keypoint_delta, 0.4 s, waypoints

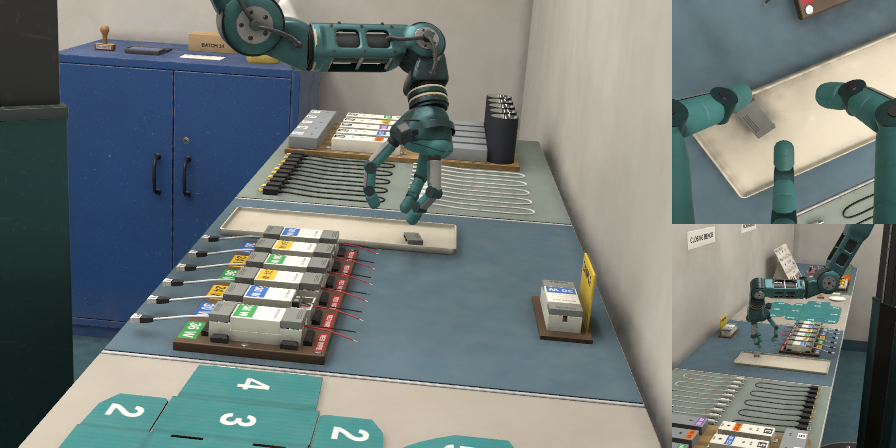R 116 393 1439, -26 97 -3, -55 -12 83, 56, tips 0 -37 152, 31 18 152, -32 18 152. Base. Camera 462, 1 28 96, 100 -5 0

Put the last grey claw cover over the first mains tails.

R512523513499501507502500498t500500500i500500500m500500500 B499500500
